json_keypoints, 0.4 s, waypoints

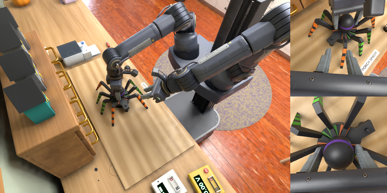R 590 -37 84, 0 0 -100, 50 87 0, 69. L 515 93 167, 44 -55 -71, -78 -63 0, 30. Base. Camera 769 497 821, -31 -49 -82, -85 53 0
{"right": {"points": [590.0, -37.1, 203.9, 568.0, -75.7, 83.9, 612.3, 1.3, 83.9]}, "left": {"points": [462.7, 158.8, 252.1, 495.7, 77.2, 166.7, 535.0, 108.7, 166.6]}, "base": [0.0, 0.0, 0.000]}

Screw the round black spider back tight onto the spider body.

{"right": {"points": [590.3, -37.2, 204.3, 573.8, -66.2, 84.2, 607.6, -7.4, 84.5]}, "left": {"points": [462.9, 158.6, 251.8, 495.7, 76.9, 166.5, 535.1, 108.4, 166.4]}, "base": [-0.2, -0.1, 0.000]}
